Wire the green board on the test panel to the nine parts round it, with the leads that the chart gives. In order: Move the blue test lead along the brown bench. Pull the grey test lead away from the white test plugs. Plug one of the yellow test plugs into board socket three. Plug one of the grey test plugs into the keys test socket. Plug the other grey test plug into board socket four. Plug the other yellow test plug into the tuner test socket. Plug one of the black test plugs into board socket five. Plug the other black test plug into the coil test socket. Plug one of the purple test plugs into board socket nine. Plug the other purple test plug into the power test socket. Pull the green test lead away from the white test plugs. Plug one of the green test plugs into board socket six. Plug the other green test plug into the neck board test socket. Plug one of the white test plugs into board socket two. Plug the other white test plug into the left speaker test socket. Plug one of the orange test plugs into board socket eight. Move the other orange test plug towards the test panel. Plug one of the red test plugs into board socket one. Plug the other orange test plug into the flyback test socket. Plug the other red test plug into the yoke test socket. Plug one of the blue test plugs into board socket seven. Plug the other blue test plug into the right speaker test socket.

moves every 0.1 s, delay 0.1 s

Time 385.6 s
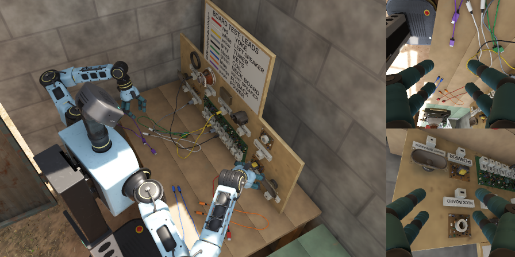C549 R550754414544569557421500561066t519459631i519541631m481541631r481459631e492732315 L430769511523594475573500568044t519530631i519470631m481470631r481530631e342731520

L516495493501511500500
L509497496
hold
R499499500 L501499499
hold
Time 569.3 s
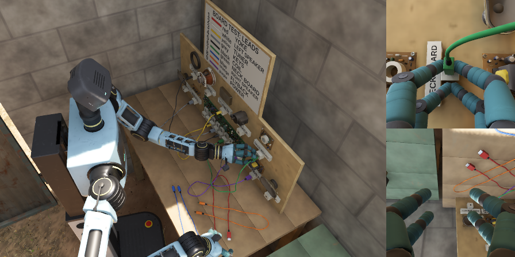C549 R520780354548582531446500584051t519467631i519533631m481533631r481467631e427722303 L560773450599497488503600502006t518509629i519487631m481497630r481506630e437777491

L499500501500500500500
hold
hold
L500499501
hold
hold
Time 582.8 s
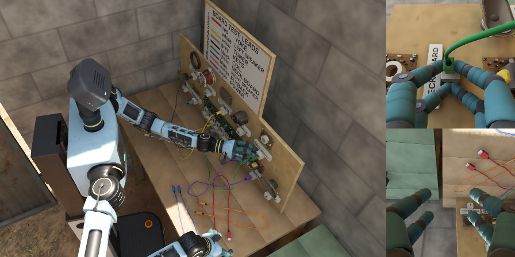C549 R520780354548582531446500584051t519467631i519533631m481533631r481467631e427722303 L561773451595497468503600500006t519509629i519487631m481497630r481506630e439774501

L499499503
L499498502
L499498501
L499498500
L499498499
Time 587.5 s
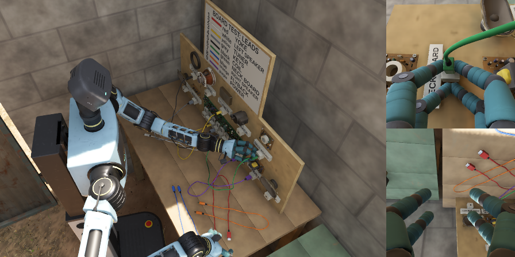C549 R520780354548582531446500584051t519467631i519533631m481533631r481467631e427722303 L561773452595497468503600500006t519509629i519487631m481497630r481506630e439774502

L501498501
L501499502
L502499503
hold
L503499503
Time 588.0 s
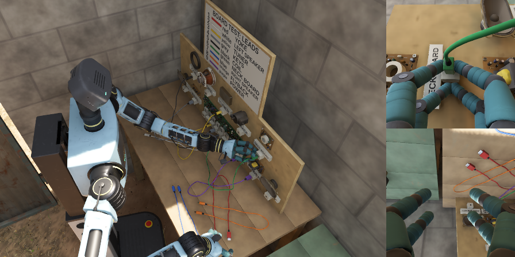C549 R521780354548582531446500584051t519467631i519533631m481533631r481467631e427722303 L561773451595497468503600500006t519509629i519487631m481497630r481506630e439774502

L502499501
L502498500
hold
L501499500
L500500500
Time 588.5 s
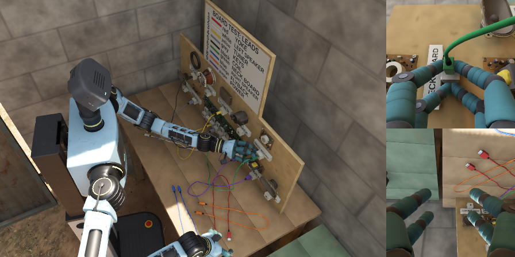C549 R520780354548582531446500584051t519467631i519533631m481533631r481467631e427722303 L561773451595497468503600500006t519509629i519487631m481497630r481506630e440774501

hold
L499500499
L499500500
L499501500
L497501501
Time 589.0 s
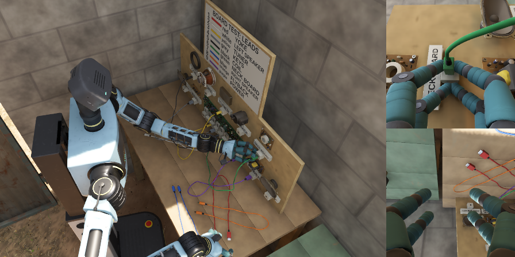C549 R521780354548582531446500584051t519467631i519533631m481533631r481467631e427722303 L561773451595497468503600500006t518509629i519487631m481497630r481506630e439774501

L498502501
L500501501t500479488i501537475m500533474r500467475
L501500501t500484493i501530483m500526482r500474483
L502500502t501485493i501528484m500525483r500475484
Lt501482491i501532480m500529479r500471480
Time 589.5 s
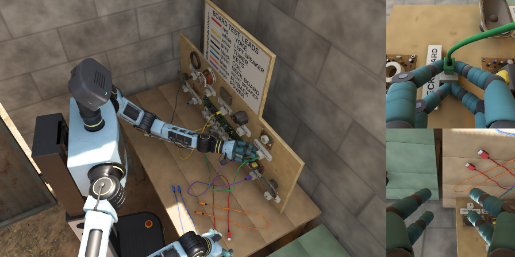C549 R521780354548582531446500584051t519467631i519533631m481533631r481467631e427722303 L561773451595497468503600500006t518509629i519487631m481497630r481506630e439775500

L503500503t500479489i501535477m500532476r500468477
L502501503t500477487i501538473m500535472r500465473
L501500503t500476485i501539471m500536469r500464470
L499501503m500536470r500464471
L499501504
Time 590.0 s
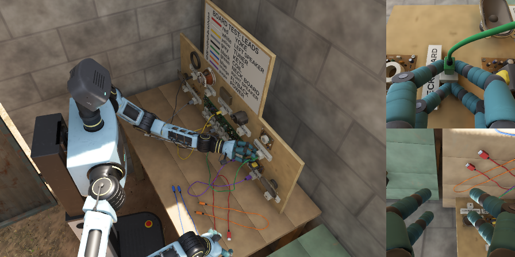C549 R520780354548582531446500584051t519467631i519533631m481533631r481467631e427722303 L561773451595497468504600500006t518509629i519487631m481497630r481506630e439775500

L499500504
L498500504
L499500503
L500500502
L501499502
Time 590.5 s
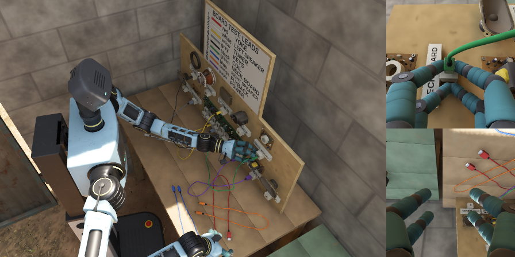C549 R521780354548582531446500584051t519467631i519533631m481533631r481467631e427722303 L561773452595497468503600500006t518509629i519487631m481497630r481506630e439775501

L502499502
hold
L502500503
L501500504
L499499505
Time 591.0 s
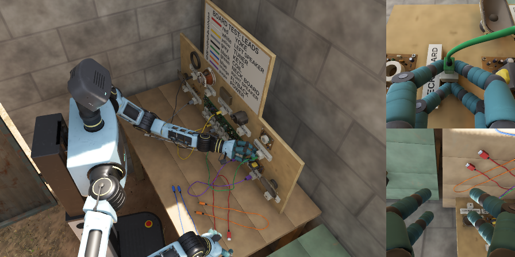C549 R520780354548582531446500584051t519467631i519533631m481533631r481467631e427722303 L561773452595497468503600500006t519509629i519487631m481497630r481506630e439775501

hold
hold
L498497503
L499497503
L498497503
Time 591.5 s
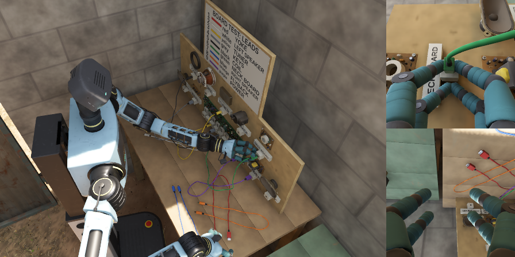C549 R521780354548582531446500584051t519467631i519533631m481533631r481467631e427722303 L561773452595497468503600500006t519509629i519487631m481497630r481506630e439775502

L497496503
L498496503
L500498502
L501499502
hold
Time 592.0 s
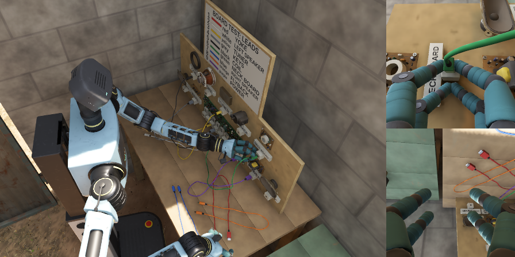C549 R521780354548582531446500584051t519467631i519533631m481533631r481467631e427722303 L561773452595497468503600500006t519509629i519487631m481497630r481506630e439774503

L501499503
hold
L501499503
hold
hold
L501499502500498499500
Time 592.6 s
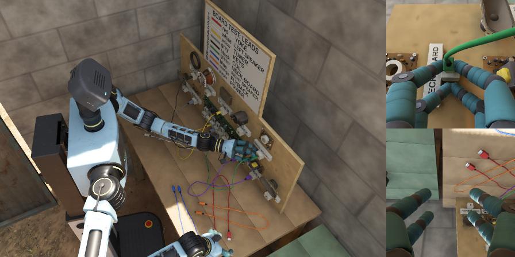C549 R521780354548582531446500584051t519467631i519533631m481533631r481467631e427722303 L561773452595497468503600500006t519509629i519487631m481497630r481506630e439774502

L501500501500497498500
L501501500501495497500
L501501499501495497500
L501501501
L502501502
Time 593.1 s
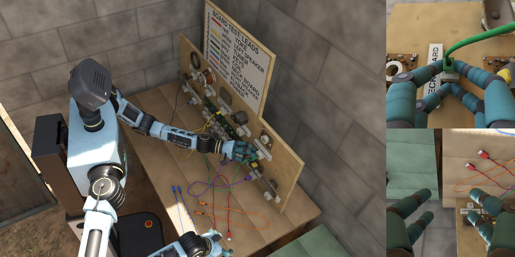C549 R520780354548582531446500584051t519467631i519533631m481533631r481467631e427722303 L561773451595495470505600501006t519509629i519487631m481497630r481506630e437776497

L503500504
L505500504
L506500505
L507500506
hold
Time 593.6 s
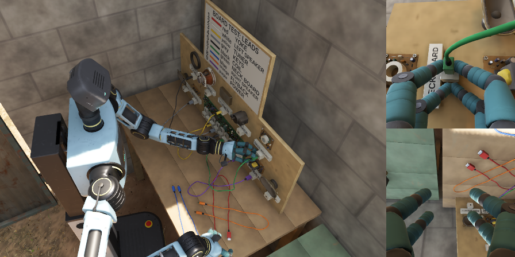C549 R520780354548582531446500584051t519467631i519533631m481533631r481467631e427722303 L561773451596494472507600501006t519509629i519487631m481497630r481506630e437777494

hold
hold
L507500506t499477487i501540471
L508500506
L509500507
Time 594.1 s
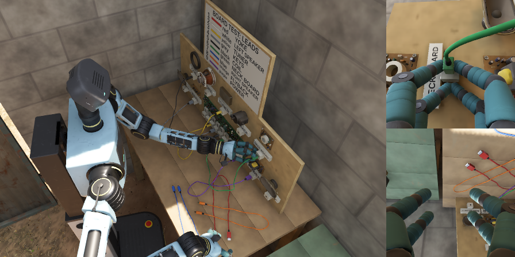C549 R520780354548582531446500584051t519467631i519533631m481533631r481467631e427722303 L561773451596494472507600501006t519509629i519487631m481497630r481506630e437777494

L507500506i501540471
Li501540471
Li501540471
L504501504i501540471
L501501503i501540471
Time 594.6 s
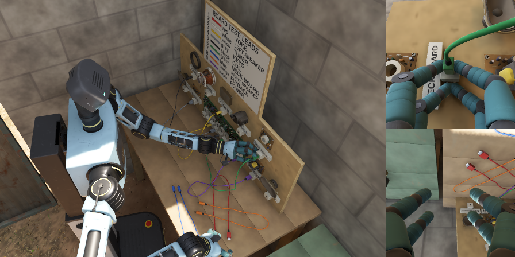C549 R520780354548582531446500584051t519467631i519533631m481533631r481467631e427722303 L562773452596494472507600501006t519509629i519487631m481497630r481506630e438776494

L500501502i501540471
Li501540471
Li501540470
L501500503
hold
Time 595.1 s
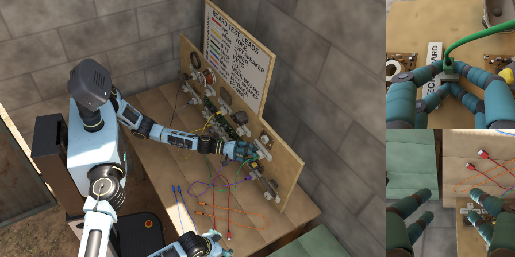C549 R520780354548582531446500584051t519467631i519533631m481533631r481467631e427722303 L562773452596494472507600501006t518509629i519487631m481497630r481506630e437777494

hold
L500500502
L498500502
L497500501
hold
L497500501
L497500501
hold
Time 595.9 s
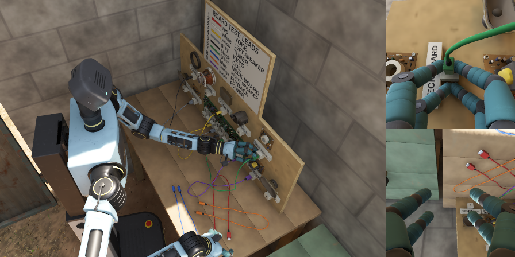C549 R521780354548582531446500584051t519467631i519533631m481533631r481467631e427722303 L562773452596494473506600501006t518509629i519487631m481497630r481506630e437777494

L497500501
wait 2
L499499502t500488494i501523488m500521487r500479488
L501499503500500500500t501500500i500499500m500501500r500501500
Lt500502500i500498500m500498500r500502500
L500499503t500504500i500496500m500496500r500504500
L494498505t500507501i500495500m500488500r500508500
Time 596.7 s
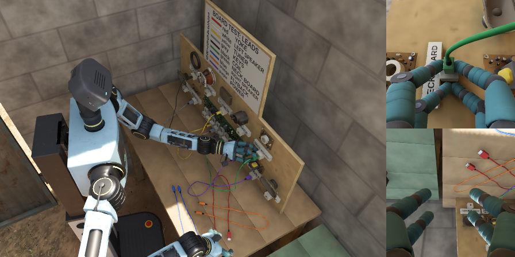C549 R520780354548582531446500584051t519467631i519533631m481533631r481467631e426722303 L562773452596494473506600501010t518511629i519485631m481495631r481509631e437777494

L486498508t500509501i500494500m500488500r500508500
L473494511t500505501i500498500r500507500
L465488512t500501501i500501500m500492501r500504500
L466485508506502502500i500502500m500494501
L472486503513504505500m500498500
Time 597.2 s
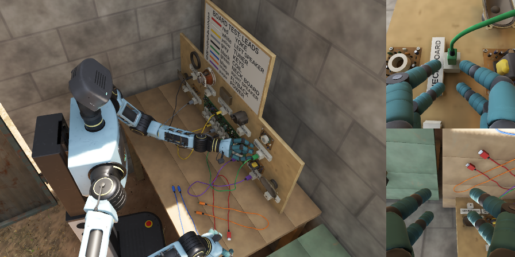C549 R521780354548582531446500584051t519467631i519533631m481533631r481467631e426722303 L558772454596495473506600501023t518519630i519480631m481484630r481517631e433778501

L479488499518505509500r500501500
L482492498521506511500
L482492498522506512500t500501500
L482492498523506512500
L482491497523506512500e524449531
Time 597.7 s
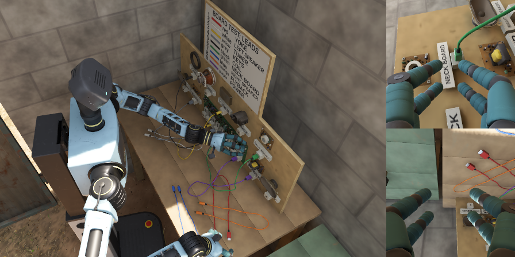C549 R521780354548582531446500584051t519467631i519533631m481533631r481467631e427722303 L548767455594510469497597522020t518518631i519482631m481481631r481518631e438765523

L483491496523506512500
L484490496523507512500
L484490496523507512500
L483490495523507512500
L483490494523506511500
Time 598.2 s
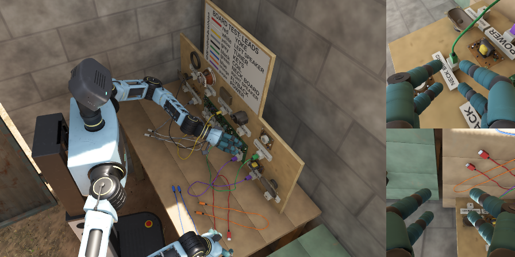C549 R521780354548582531446500584051t519467631i519533631m481533631r481467631e427722303 L541764453589533468487585551021t518519631i519482631m481481631r481519631e446748532

L483490494523506511500
L484490494523506511500
L484490493523507512500
L484490493523506512500
L484491493523506512500e521469485
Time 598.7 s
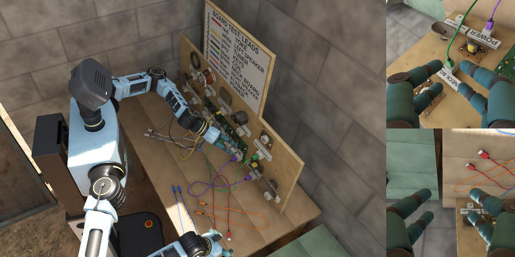C549 R521780354548582531446500584051t519467631i519533631m481533631r481467631e426722303 L535761451580554475481563575021t518519631i519482631m481481631r481519631e453735531

L483491493523506511500e520470483
L483491493523506511500
L483491493523506511500
L484492492523506511500
L484493492522506511500
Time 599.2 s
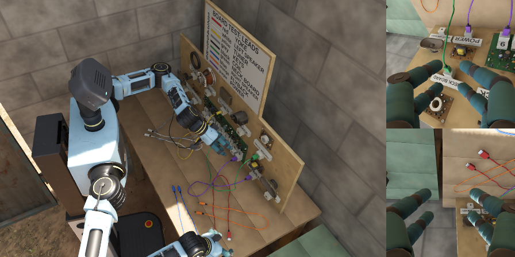C549 R521780354548582531446500584051t519467631i519533631m481533631r481467631e427722303 L529758448569571488481534592021t518519631i519482631m481481631r481519631e460724525

L484493492522506511500
L485493493521505511500
L488494495516504508500
hold
hold
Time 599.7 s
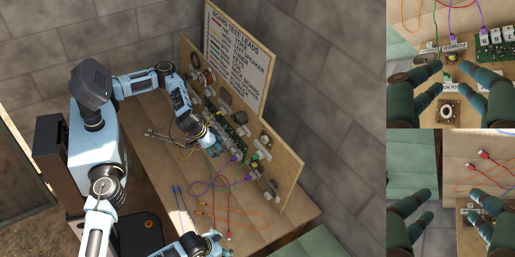C549 R521780354548582531446500584051t519467631i519533631m481533631r481467631e427722303 L523756446558581505485504599021t518519631i519482631m481481631r481519631e466717515

hold
hold
hold
L497501502500498500500t500506500i500493500m500494500r500506500
L495503505500495500500t500511500i500488500m500489500r500511500
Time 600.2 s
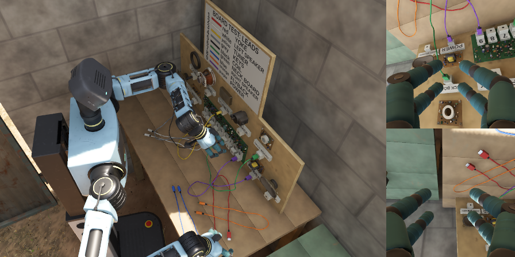C549 R521780354548582531446500584051t519467631i519533631m481533631r481467631e427722303 L523756445557582508486500599021t518519631i519482631m481481631r481519631e467716514

L490506511500490501500
L485509517500485501500r500507500
L480513522499480502500
L477515525499477502500
L475516527499475503500e497507507
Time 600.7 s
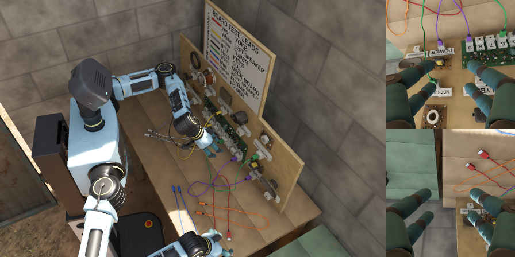C549 R521780354548582531446500584051t519467631i519533631m481533631r481467631e427722303 L518759451554583516470501595044t518530631i519470631m481471631r481529631e467717515

L474516529499474503500e497504506
L474517529499473503500e497497507
Re501500500 L473517529499473503500e496491508
L473517529499473502500e496485507
L473516529499473502500e495482509
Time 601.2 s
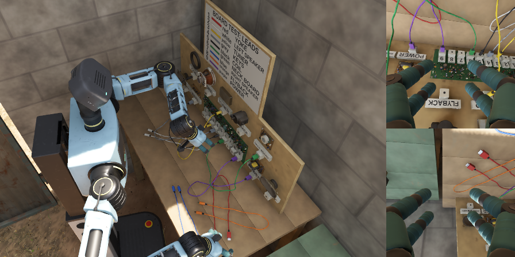C549 R521780354548582531446500584051t519467631i519533631m481533631r481467631e427722303 L508766462542585532439501579044t518530631i519470631m481470631r481530631e465718518

L473516529498473502500e494480509
L473516529498473503500e493483511
L473516529497473503500e492484511
L473516529498473502500e492491512
L472517529498473502500e491498514
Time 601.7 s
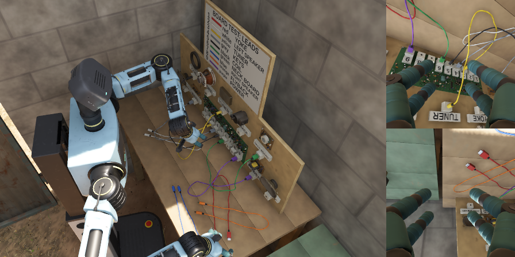C549 R521780354548582531446500584051t519467631i519533631m481533631r481467631e426722303 L498773473527587542415501553044t518530631i519470631m481470631r481530631e463711522

L472517528498473502500e490505516
L472517528497473501500e488509518
L472517528497473501500
L472517528497473501500
L471517528497473501500
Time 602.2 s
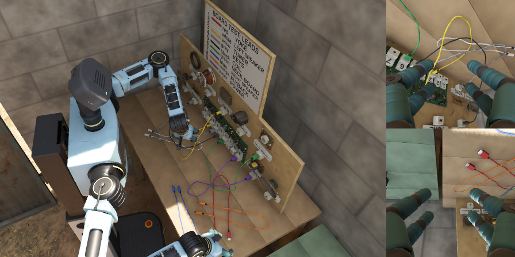C549 R521780354548582531446500584051t519467631i519533631m481533631r481467631e427722303 L487779484510589545402501519044t518530631i519470631m481470631r481530631e458712528

L471517528498473501500
L472516528498473500500
L472517527498473500500
L472517527497473500500
L471517526497474500500
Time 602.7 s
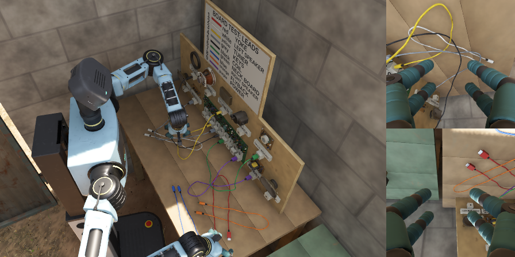C549 R521780354548582531446500584051t519467631i519533631m481533631r481467631e427722303 L476786494493590543401501483044t518530631i519470631m481470631r481530631e450717537

L471517526497474499500
L471517526498474499500
L472517526498474499500e466503521
L472517526498473499500
L472517526498473499500
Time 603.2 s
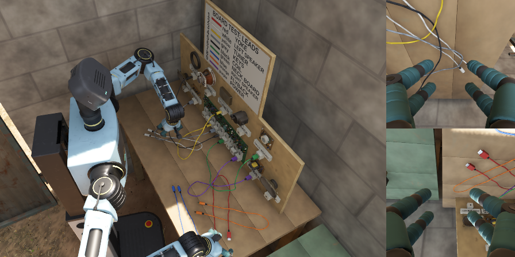C549 R521780355548582531446500584051t519467631i519533631m481533631r481467631e427722303 L465793504481592534414501450044t518530631i519470631m481470631r481530631e438721546

L472516525498473499500
L472516525498474499500
L472517525498474498500
L472517525498474498500
L472517524499474498500
